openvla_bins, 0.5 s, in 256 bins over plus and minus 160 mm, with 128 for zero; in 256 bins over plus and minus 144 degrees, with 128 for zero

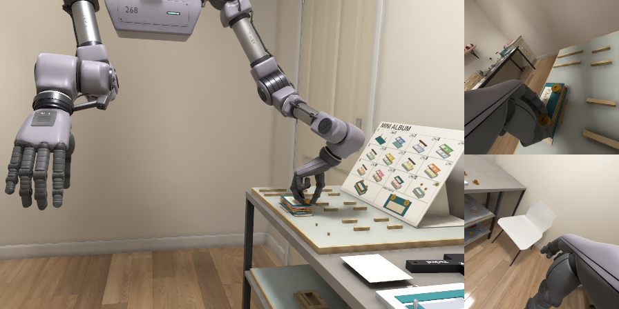R -292 61 618, -3 99 15, 23 15 -96, 96, tips 15 -12 123, 26 105 124, 5 106 125, -16 106 122, -40 102 103. L 226 133 1103, -4 99 15, 87 11 -49, 18, tips 15 -30 124, 22 -63 126, 5 -62 125, -12 -43 56, -28 -40 51. Base. Camera 1154, 3 -99 -15

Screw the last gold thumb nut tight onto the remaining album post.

128 128 128 128 128 128 255 128 128 128 128 128 128 128 128 128 128 128 128 128 128 128 128 126 129 130 84 121 64 128 134 129 128 123 129 128 123 129 128 128 128 128 128 128 128 128 128
